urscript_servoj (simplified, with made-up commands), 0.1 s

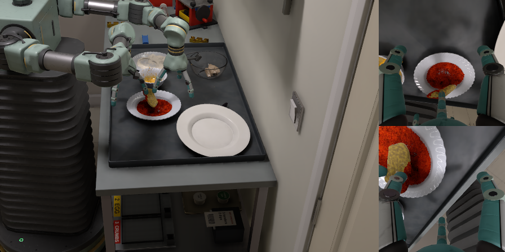R joints 95 24 -94 121 -120 103 53, 387 -58 95, -1 0 -100, -98 -20 1, 142, tips 0 -82 146, 71 41 147, -71 41 147. L joints 85 6 -78 67 -141 122 -19, 574 4 96, -1 0 -100, 80 -59 -1, 142, tips 0 82 147, 72 -41 146, -72 -41 147. Torso joints 382. Base. Camera 708 -1645 1108, -4 81 -59, 100 7 3
right: servoj([1.6565, 0.4128, -1.6480, 2.1067, -2.0865, 1.8011, 0.9281])
right: rq_move(0)
right: set_thumb([0.000, -0.082, 0.146])
right: set_index([0.071, 0.041, 0.147])
right: set_middle([-0.071, 0.041, 0.147])
left: servoj([1.4799, 0.1104, -1.3615, 1.1746, -2.4694, 2.1326, -0.3299])
left: rq_move(0)
left: set_thumb([0.000, 0.082, 0.147])
left: set_index([0.072, -0.041, 0.146])
left: set_middle([-0.072, -0.041, 0.147])
set_torso([0.382])
set_base([0.000, 0.000, 0.0000])

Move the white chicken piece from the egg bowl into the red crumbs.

right: servoj([1.6003, 0.4295, -1.6934, 2.1110, -2.1497, 1.7607, 0.9375])
right: set_thumb([0.000, -0.085, 0.145])
left: servoj([1.4218, 0.0925, -1.3655, 1.1523, -2.4883, 2.0738, -0.3064])
left: set_thumb([0.000, 0.083, 0.147])
left: set_index([0.071, -0.040, 0.147])
left: set_middle([-0.074, -0.042, 0.145])
set_base([0.000, 0.000, 0.0002])
